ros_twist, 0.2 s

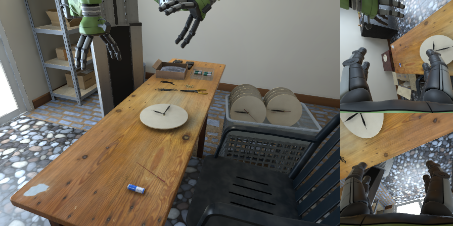R 347 -174 247, 1 1 -100, 39 -92 0, 126, tips 18 -74 147, 18 74 147, -18 74 147, -18 -74 147. L 443 76 360, 2 -82 -58, -26 55 -79, 126, tips 18 74 147, 18 -74 147, -18 -74 147, -18 74 147. Camera 1157 -289 489, -77 39 -51, 44 90 2

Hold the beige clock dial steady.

right_twist: {linear: {x: 0.000, y: 0.000, z: 0.000}, angular: {x: 0.00, y: 0.00, z: 0.00}}
right_gripper: {position: 0.126}
right_thumb: {thumb_x: 0.000, thumb_y: 0.000, thumb_z: 0.000}
right_index: {index_x: 0.000, index_y: 0.000, index_z: 0.000}
right_middle: {middle_x: 0.000, middle_y: 0.000, middle_z: 0.000}
right_ring: {ring_x: 0.000, ring_y: 0.000, ring_z: 0.000}
left_twist: {linear: {x: 0.000, y: 0.108, z: -0.032}, angular: {x: 0.46, y: -0.31, z: -0.27}}
left_gripper: {position: 0.126}
left_thumb: {thumb_x: 0.000, thumb_y: 0.000, thumb_z: 0.000}
left_index: {index_x: 0.000, index_y: 0.000, index_z: 0.000}
left_middle: {middle_x: 0.000, middle_y: 0.000, middle_z: 0.000}
left_ring: {ring_x: 0.000, ring_y: 0.000, ring_z: 0.000}
